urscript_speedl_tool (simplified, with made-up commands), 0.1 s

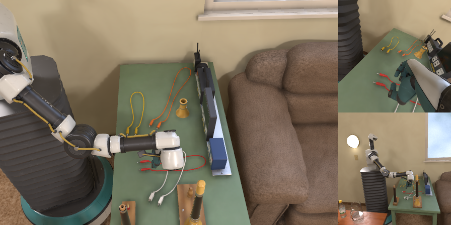R -51 1084 671, -30 95 1, -2 -2 100, 9, tips 18 30 106, 18 64 108, 6 44 74, -10 40 66, -22 39 60. Base. Camera 1922, 1 76 65, 100 -1 0

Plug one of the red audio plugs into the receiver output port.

speedl(in_tool([-0.004, 0.010, 0.079, 0.08, 0.03, -0.08]), a=5)
rq_move(231)
set_thumb([0.000, 0.000, 0.000])
set_index([0.000, 0.000, 0.000])
set_middle([0.000, 0.000, 0.000])
set_ring([0.000, 0.000, 0.000])
set_little([0.000, 0.000, 0.000])
set_base([0.000, 0.000, 0.00])
